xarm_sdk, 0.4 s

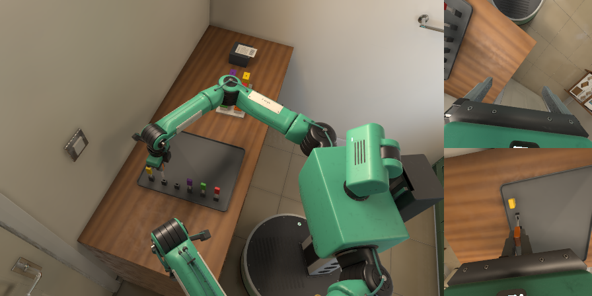R 674 -267 981, 0 0 -100, -40 -92 0, 11. L 618 118 1092, 0 0 -100, 0 100 0, 110. Base. Camera 558 349 2052, -11 -54 -84, -99 11 6
right.set_servo_cartesian([674.4, -267.5, 980.7, 180.0, 0.2, -23.5])
right.set_gripper_position(86)
left.set_servo_cartesian([617.7, 117.6, 1092.0, 179.9, -0.1, -180.0])
left.set_gripper_position(850)
base.move(0.0, 0.0, 0.0)

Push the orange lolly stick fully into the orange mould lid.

right.set_servo_cartesian([653.4, -289.3, 1046.9, 179.5, 0.2, -18.5])
right.set_gripper_position(1)
left.set_servo_cartesian([617.4, 117.8, 1092.2, 179.9, -0.1, -180.0])
